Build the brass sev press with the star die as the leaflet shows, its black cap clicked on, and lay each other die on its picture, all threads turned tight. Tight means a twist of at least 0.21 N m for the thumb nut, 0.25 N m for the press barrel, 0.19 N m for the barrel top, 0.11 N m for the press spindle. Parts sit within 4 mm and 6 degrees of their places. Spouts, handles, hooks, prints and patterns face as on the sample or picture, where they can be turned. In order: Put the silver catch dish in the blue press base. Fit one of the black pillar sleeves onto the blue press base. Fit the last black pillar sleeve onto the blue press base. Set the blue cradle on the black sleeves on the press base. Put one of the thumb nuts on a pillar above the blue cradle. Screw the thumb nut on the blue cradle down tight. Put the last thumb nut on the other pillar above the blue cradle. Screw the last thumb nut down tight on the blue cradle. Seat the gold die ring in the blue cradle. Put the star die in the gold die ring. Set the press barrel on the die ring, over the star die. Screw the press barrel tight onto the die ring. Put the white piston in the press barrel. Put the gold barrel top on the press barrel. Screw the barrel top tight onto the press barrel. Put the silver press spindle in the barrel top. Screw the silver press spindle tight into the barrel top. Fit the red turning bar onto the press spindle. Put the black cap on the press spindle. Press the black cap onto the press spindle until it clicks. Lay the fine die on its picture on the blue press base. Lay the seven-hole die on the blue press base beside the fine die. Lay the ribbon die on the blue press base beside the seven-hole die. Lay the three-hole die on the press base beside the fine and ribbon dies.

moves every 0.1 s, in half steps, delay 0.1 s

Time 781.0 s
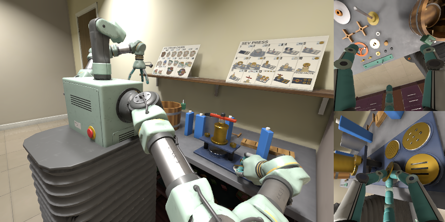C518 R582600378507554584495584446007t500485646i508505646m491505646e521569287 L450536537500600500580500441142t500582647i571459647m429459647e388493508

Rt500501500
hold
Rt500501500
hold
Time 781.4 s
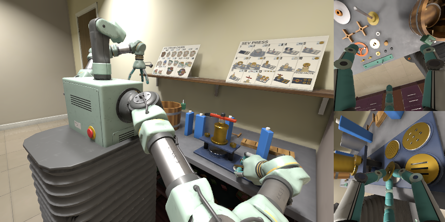C518 R582600378507554584495584446016t500484646i514508646m486508646e521569286 L450536537500600500580500441142t500582647i571459647m429459647e388493508

R498496498
R497496497
R499494494
R498494492
R498496490
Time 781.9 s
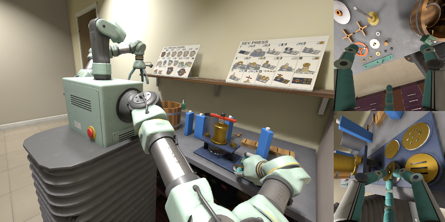C518 R582600378507554584496584446017t500484646i514508646m486508646e521569286 L450536537500600500580500441142t500582647i571459647m429459647e388493508

R495498489
R497500488
R497500486
R497500484
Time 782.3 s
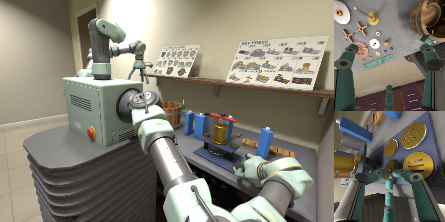C518 R582600376507554584495584446017t500484646i514508646m486508646e520569286 L450536537500600500580500441142t500582647i571459647m429459647e388493508

R497498484
R496496482
R496490482
R496482482
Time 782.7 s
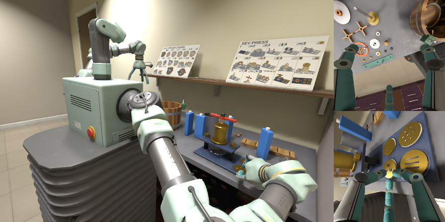C518 R581600373507554584496584446017t500484646i514508646m486508646e519568285 L450536537500600500580500441142t500582647i571459647m429459647e388493508

R496474482
R497466484
R497464486
R496464491
